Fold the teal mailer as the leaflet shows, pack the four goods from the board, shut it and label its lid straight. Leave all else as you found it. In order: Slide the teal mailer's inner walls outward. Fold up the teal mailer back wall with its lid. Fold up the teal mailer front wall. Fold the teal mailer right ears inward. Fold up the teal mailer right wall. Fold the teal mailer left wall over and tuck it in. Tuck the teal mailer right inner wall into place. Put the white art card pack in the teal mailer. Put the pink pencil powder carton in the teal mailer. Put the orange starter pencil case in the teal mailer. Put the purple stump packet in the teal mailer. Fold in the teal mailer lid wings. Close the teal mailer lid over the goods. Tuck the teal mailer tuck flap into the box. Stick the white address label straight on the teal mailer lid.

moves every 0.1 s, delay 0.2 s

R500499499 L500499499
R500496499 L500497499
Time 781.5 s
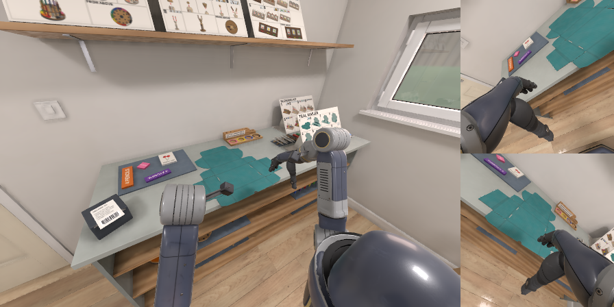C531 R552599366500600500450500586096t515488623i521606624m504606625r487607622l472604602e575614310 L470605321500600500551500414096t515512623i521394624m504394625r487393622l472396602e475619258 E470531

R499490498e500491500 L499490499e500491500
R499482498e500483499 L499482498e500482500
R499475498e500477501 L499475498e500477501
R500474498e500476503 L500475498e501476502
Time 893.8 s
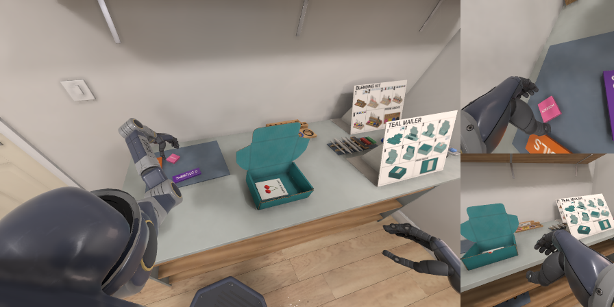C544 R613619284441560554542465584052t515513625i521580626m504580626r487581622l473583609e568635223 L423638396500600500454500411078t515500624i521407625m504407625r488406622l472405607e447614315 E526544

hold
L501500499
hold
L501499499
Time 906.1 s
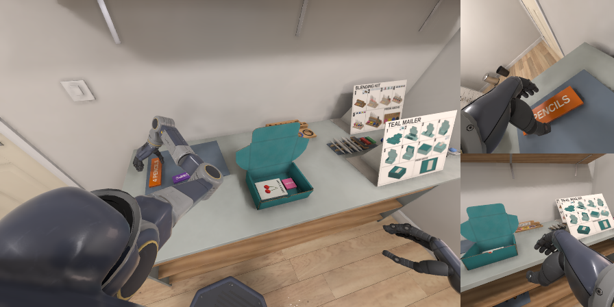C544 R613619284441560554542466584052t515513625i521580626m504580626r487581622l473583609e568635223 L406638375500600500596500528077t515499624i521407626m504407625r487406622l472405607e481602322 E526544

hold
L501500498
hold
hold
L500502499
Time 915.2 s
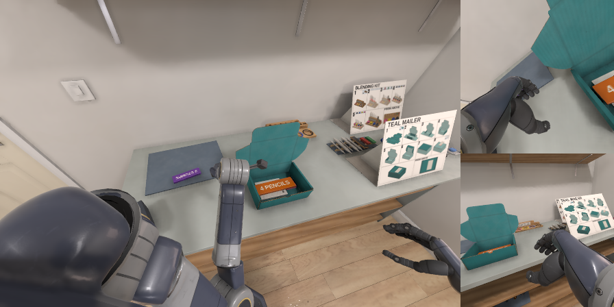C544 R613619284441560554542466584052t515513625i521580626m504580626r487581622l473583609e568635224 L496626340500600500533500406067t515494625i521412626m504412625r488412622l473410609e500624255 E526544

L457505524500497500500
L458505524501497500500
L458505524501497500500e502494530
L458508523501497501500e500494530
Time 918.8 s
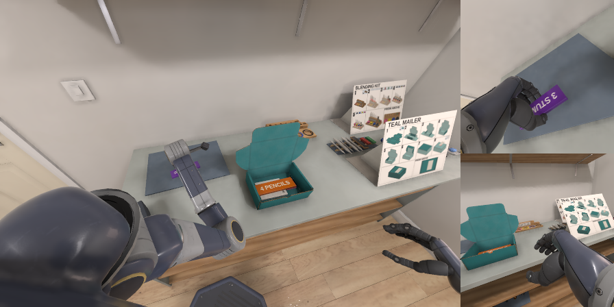C544 R613619284441560554542465584052t515513625i521580626m504580626r487581622l473583609e568635223 L450635367500600500544500410035t516479624i521429626m504430625r487430622l473433609e498621288 E526544

L539493470500502499500e505507463
L539497470499502499500e500508461
L539498470499503500500e497508462
L540498471499503500500e495507463
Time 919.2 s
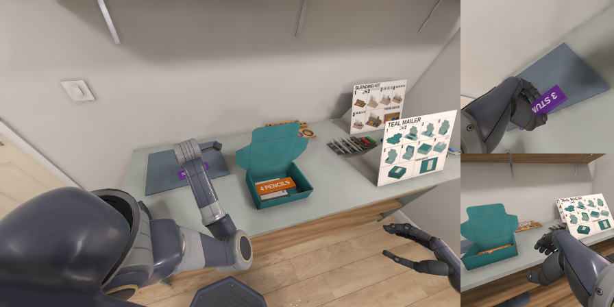C544 R613619284441560554542465584052t515513625i521580626m504580626r487581622l473583609e568635223 L466627355500600501541501409034t516479624i521429626m504430625r487431621l473434609e502622272 E526544

L540497470500503500500e493505466
L540497470500503500500
L540498471
L542498475499502499500
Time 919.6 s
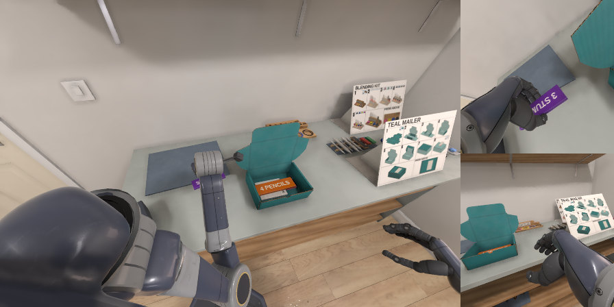C544 R613619284441560554542466584052t515513625i521580626m504580626r487581622l473583609e568635223 L484626342500600501537501407034t516479624i521429626m504430625r487431621l473434609e498625257 E526544

L544498480499503499500t498482496i500510498r501501500
L546500491499503500500
L548501502499503500500
L547502511500503500500e524484502
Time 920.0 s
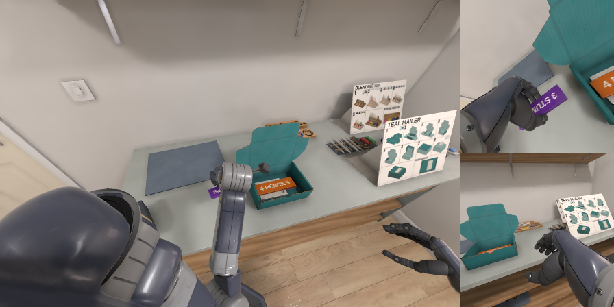C544 R613619284441560554542465584052t515513625i521580626m504580626r487581622l473583609e568635224 L501625333500600500534500406034t516479624i521429626m504430625r487430621l473434609e497625250 E526544

L545502516500503499500
L545502518500503499500
L544502519
L545503518500503499500
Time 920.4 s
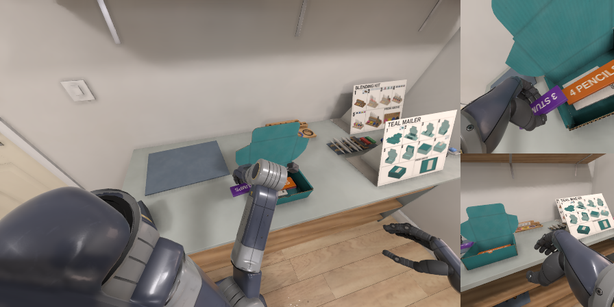C544 R613619284441560554542466584052t515513625i521580626m504580626r487581622l473583609e568635224 L522626336500600500530500405034t515479624i521430626m504430625r488430622l473434609e506619251 E526544

L545503518501503499500
L545502518501502499500
L541502517
L524501510e511486510
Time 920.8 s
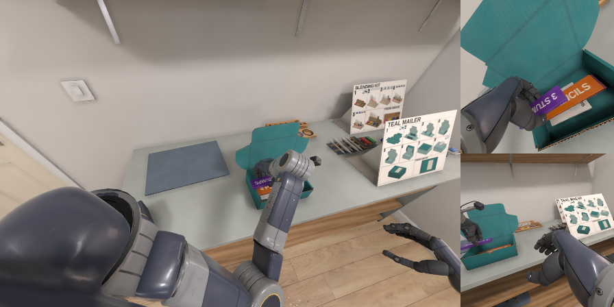C544 R613619284441560554542465584052t515513625i521580626m504580626r487581622l473583609e568635223 L545627346500600500526500403034t515479624i521430626m504430625r488430622l473434609e517609260 E526544

L507500503
hold
Lt501482496
L499500499500501500500
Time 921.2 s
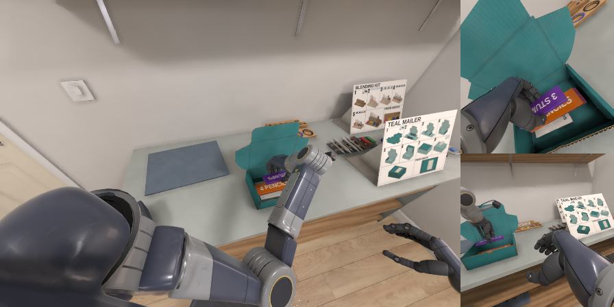C544 R613619284441560554542466584052t515513625i521580626m504580626r487581622l473583609e567635223 L554628349500600500526500403034t515479624i521430626m504430625r488430622l473434609e520605262 E526544

hold
L498506501500501500500
L497518503500502500500
L497527504500503500500
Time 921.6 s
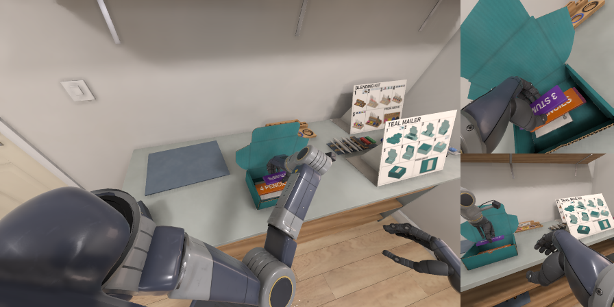C544 R613619284441560554542466584052t515513625i521580626m504580626r487581622l473583609e568635223 L554628349500600500525500403034t515479624i521430626m504430625r488430622l473434609e520606262 E526544

L498529503
L498525501
L499519499
L499511499t500491498i500505499m500504499r500501500
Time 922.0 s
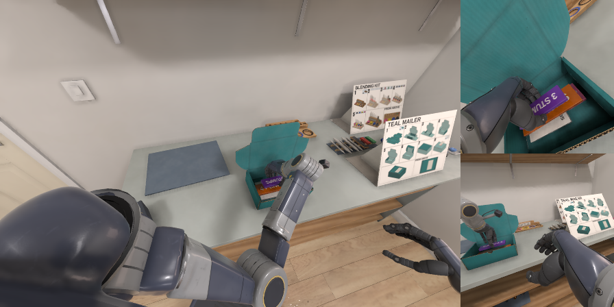C544 R613619284441560554542466584052t515513625i521580626m504580626r487581622l473583609e568635223 L553638351500600500522500402034t515479624i521430626m504430625r488430622l473434609e517610262 E526544

L499505499t501500500i500501500m500501500r500501500
Lt500501500i500498500m500498500r500498500l500498500
Lt500502500i500497500m500497500r500497500l500497500
Lt500503500i500496500m500496500r500495500l500495500
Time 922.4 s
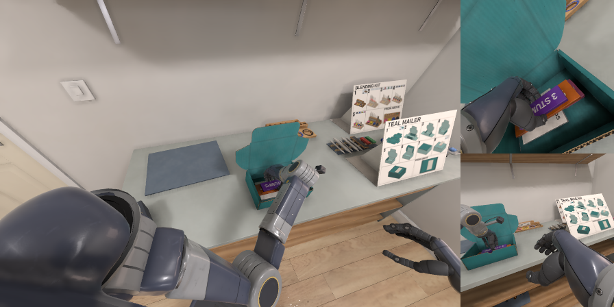C544 R613619284441560554542465584052t515513625i521580626m504580626r487581622l473583609e568635223 L553644351500600500522500402036t515481624i521429626m504430625r488430622l473434609e515612262 E526544

Lt500507500i500492500m500491500r500491500l500488500
Li500492500m500488500r500491500l500487500
Lt500504500m500492500
L498499500t500501500m500498500l500494500
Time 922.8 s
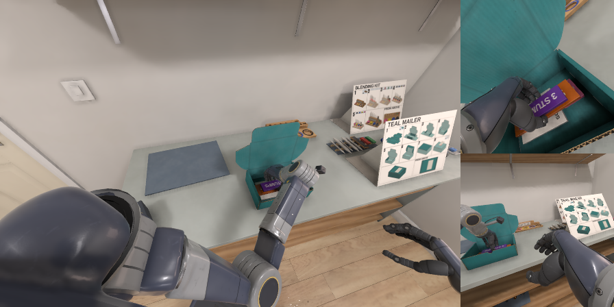C544 R613619284441560554542466584052t515513625i521580626m504580626r487581622l473583609e568635223 L553644351500600500522500402045t515485625i521424626m504425625r488424622l473428609e515612262 E526544

hold
L498499499
hold
hold
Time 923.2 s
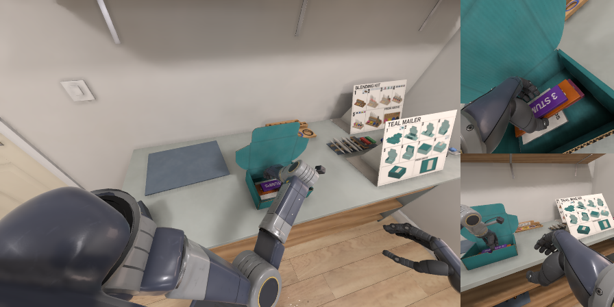C544 R613619284441560554542465584052t515513625i521580626m504580626r487581622l473583609e568635223 L553644351500600500522500402055t515488625i521419626m503418625r488418622l473416609e515612262 E526544

hold
L499479499e508491499
L499459497e513484499
L493454493500501500500e511486497
L484460491500502500500e506492495
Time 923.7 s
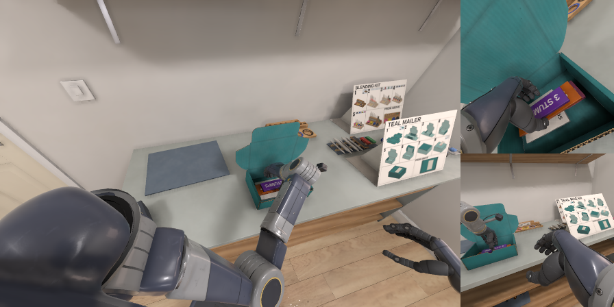C544 R613619284441560554542466584052t515513625i521580626m504580626r487581622l473583609e568635223 L553638350500600500522500402055t515488625i521419626m504418625r488418622l473416609e516611262 E526544

L472471487500506500500
L462482484500509500500t500499500i500501500m500501500r500501500l500501500
L457489482500510500500
L457491482500510500500t500498500
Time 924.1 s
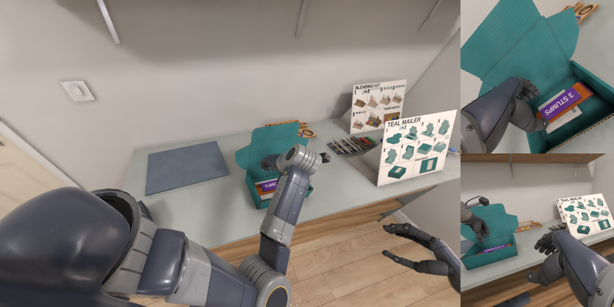C544 R613619284441560554542466584052t515513625i521580626m504580626r487581622l473583609e567635223 L542622345500600500514500401054t515488625i521419626m504418625r488418622l473416609e516610257 E526544

L457491482499510500500t500499500
L456490482499510500500t500499500e488510493
L456491482500510501500e489509495
L460492483500509501500
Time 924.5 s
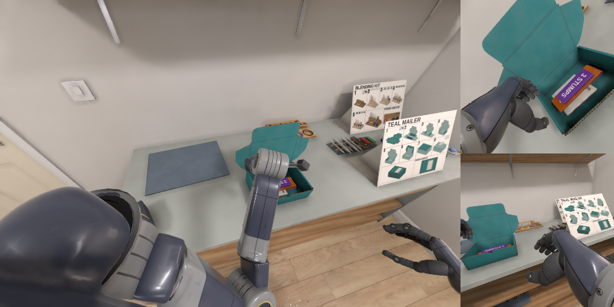C544 R613619284441560554542466584052t515513625i521580626m504580626r487581622l473583609e568635223 L526619338501600500500500400052t515487625i521419626m504419625r488419622l473417609e510616254 E526544

L475494490500505500500
L491498497499502500500
L498500499
L499500500
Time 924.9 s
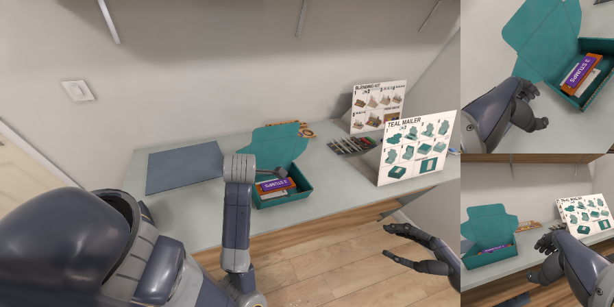C544 R613619284441560554542465584052t515513625i521580626m504580626r487581622l473583609e568635224 L513616333501600501489501401052t515487625i521419626m504419625r488419622l473417609e506619253 E526544

hold
B501495506
B504486517
B507476529
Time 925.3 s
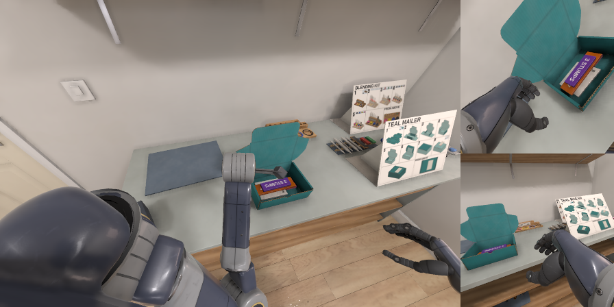C544 R613619284441560554542465584052t515513625i521580626m504580626r487581622l473583609e568635223 L513616333500600500489500401052t515487625i521419626m504419625r488419622l473417609e507619253 E526544

B510467539
B513459549
B516453558
B518447565
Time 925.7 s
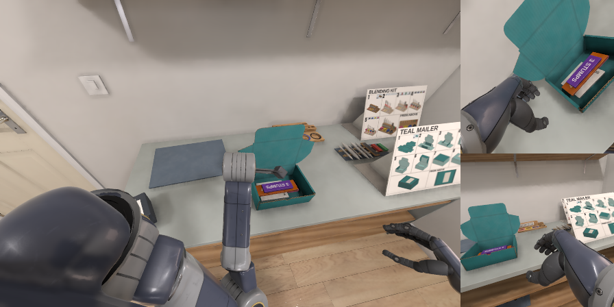C544 R614619284441560554542465584052t515513625i521580626m504580626r487581622l473583609e566635223 L513616333500600500489500401052t515487625i521419626m504419625r488419622l473417609e506619254 E526544

B520443570
B521441573
B521440574
B521440574
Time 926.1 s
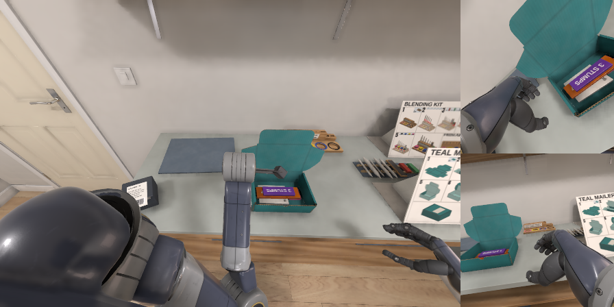C544 R613619284441560554542465584052t515513625i521580626m504580626r487581622l473583609e565635223 L513616333500600500489500401052t515487625i521419626m504419625r488419622l473417609e505619254 E526544

B520442571
B519446567
B517451561
B514457553
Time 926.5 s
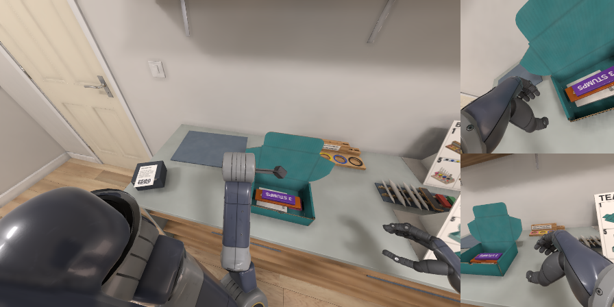C544 R613619284441560554542466584052t515513625i521580626m504580626r487581622l473583609e567635224 L513616333500600500489500401052t515487625i521419626m504419625r488419622l473417609e506619254 E526544

B511464543
B508473533
B505483521
B502492510
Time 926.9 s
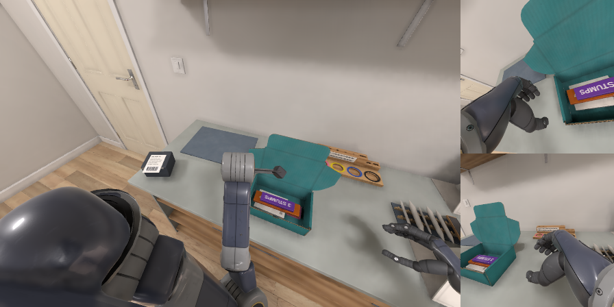C544 R613619284441560554542466584052t515513625i521580626m504580626r487581622l473583609e565635223 L512616333500600500489500401052t515487625i521419626m504419625r488419622l473417609e505619254 E526544

hold
hold
hold
hold
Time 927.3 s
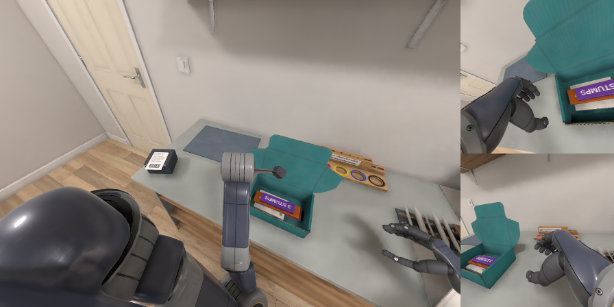C544 R613619284441560554541466584052t515513625i521580626m504580626r487581622l473583609e568635223 L512616333500600500489500401052t515487625i521419626m504419625r488419622l473417609e507619253 E526544

E499501
E485505
E458513
E428522
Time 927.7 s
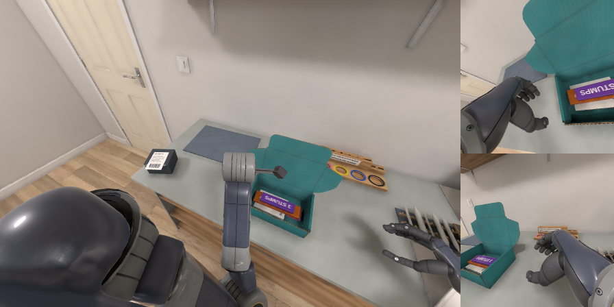C544 R613619285441560554541466584052t515513625i521580626m504580626r487581622l473583609e568635224 L513616333500600500489500401052t515487625i521419626m504419625r488419622l473417609e506619253 E526544

E411527
E415526
E441518
hold
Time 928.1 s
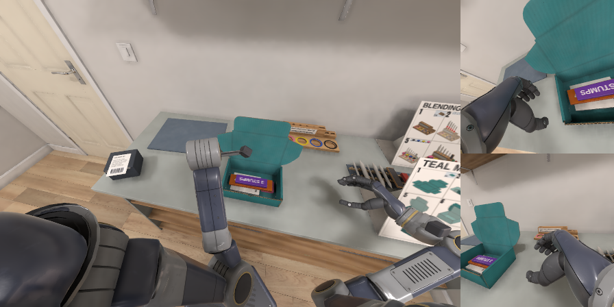C549 R592617316428560534515465593052t515513625i521580626m504580626r487581622l473583609e567633244 L482614333500600500519500402052t515487625i521419626m504419625r488419622l473417609e499617255 E509549

hold
hold
hold
hold
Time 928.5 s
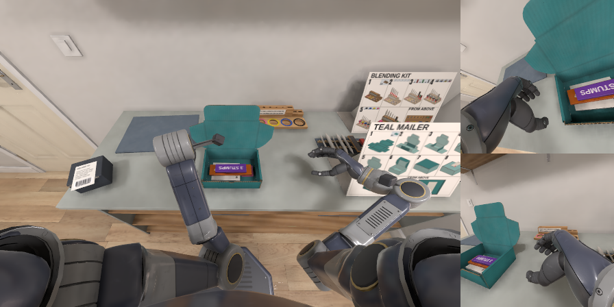C552 R578616329424560523501465594052t515513625i521580626m504580626r487581622l473583609e564632255 L467613329500600500534500406052t515487625i521419626m504419625r488419622l473417609e496616255 E500552

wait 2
L499499500
L499497503502500499500
L500494508505501497500e495502507
L501490514508502495500e491505511
L502486518510503493500e489505514
L503482521511503492500e486505517
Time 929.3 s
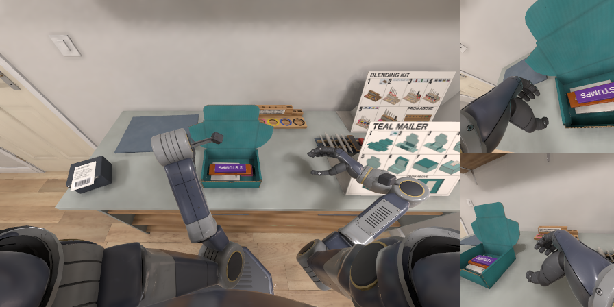C552 R578616329423560523501466594052t515513625i521580626m504580626r487581622l473583609e563632255 L467611332503600505533503406052t515487625i521419626m504419625r488419622l473417609e494617258 E500552

L504479523513504491500e483506518
L505477523514506490500e480507518
L505474522515507489500e477508518
L506472519515508488500e474508517
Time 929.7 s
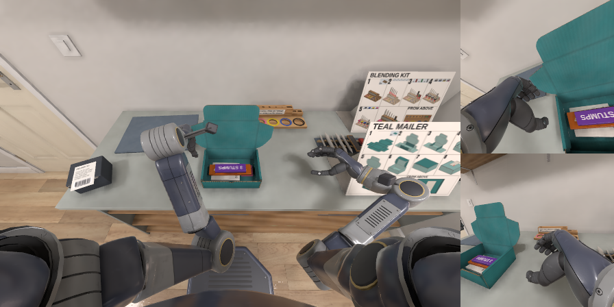C552 R578616329424560523501465594052t515513625i521580626m504580626r487581622l473583609e563632255 L469604341514597519529514405052t515487625i521419626m504419625r488419622l473417609e489618263 E500552

L507472515514509488500e472508516
L508474511513510488500e470508513
L509476506512511487500e468509510
L510478501510512487500e468508507
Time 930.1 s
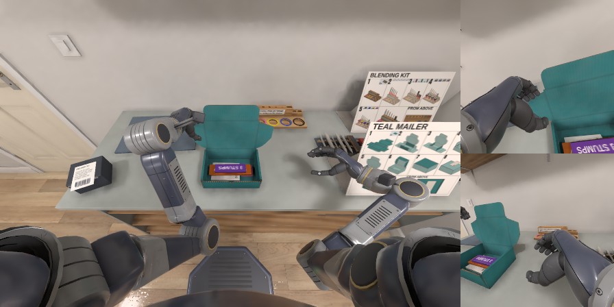C552 R578616329424560523501465594052t515513625i521580626m504580626r487581622l473583609e564632255 L473592351533587536522530407052t515487625i521419626m504419625r488419622l473417609e478621271 E500552

L510480496507512487500e469507504
R499499499 L510483492505512487500e471506501
L509486489504512487500e473506498
L507488487503512487500e476505496
